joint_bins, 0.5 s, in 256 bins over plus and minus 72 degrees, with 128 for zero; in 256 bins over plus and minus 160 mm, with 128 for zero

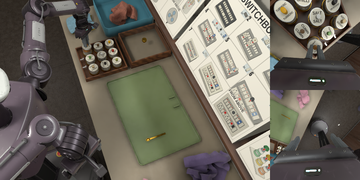R joints 169 24 -120 114 -68 68 -157, 334 -80 491, 0 0 -100, -48 -88 0, 110. L joints 61 111 -106 67 -58 38 34, 107 696 92, 7 -24 -97, -29 -94 21, 13. Torso joints 794. Base. Camera 503 -262 1327, -5 48 -87, 99 12 1

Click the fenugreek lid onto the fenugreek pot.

128 128 128 128 128 128 128 255 134 135 121 140 139 117 135 0 128 128 128 128
